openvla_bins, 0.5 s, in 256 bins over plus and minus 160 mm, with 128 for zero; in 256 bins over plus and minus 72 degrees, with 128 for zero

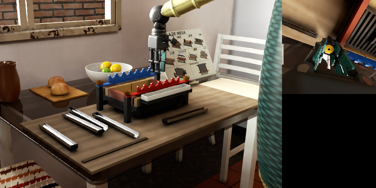R 74 -118 1557, -2 95 30, -67 21 -71, 24. Base. Camera 515, 2 -95 -30

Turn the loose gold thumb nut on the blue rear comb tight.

128 127 128 125 209 153 34 128 128 128
